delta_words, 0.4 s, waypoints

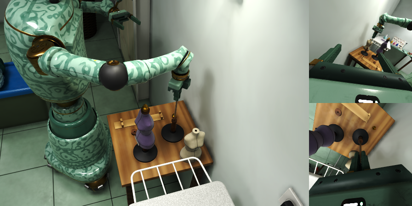R 119 829 801, 0 100 0, 48 0 88, 7. L -110 780 1289, 70 7 -71, -70 -16 -70, 110. Base. Camera 1093, 2 74 68, 100 -3 0

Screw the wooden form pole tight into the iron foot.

R right 1 down 1 cw 49 open 11 L right 1 B500500500
